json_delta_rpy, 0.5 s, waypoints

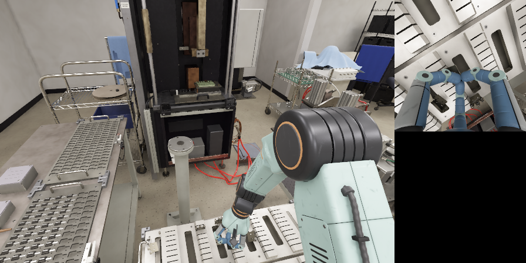R 392 19 844, -10 25 -96, 86 50 4, 3, tips 0 -8 131, 10 4 132, -9 5 132. Base. Camera 60 193 1550, 82 -16 -54, -19 -98 0

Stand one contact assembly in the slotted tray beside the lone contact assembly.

{"arm": {"position": {"x": 6.8, "y": -28.2, "z": -2.3}, "rotation": {"roll": -13.4, "pitch": 6.9, "yaw": -42.1}, "grip": 0.00, "thumb": {"thumb_x": 0.0, "thumb_y": -1.1, "thumb_z": 1.4}, "index": {"index_x": -6.5, "index_y": -1.8, "index_z": -4.3}, "middle": {"middle_x": 6.2, "middle_y": -1.1, "middle_z": -5.1}}}
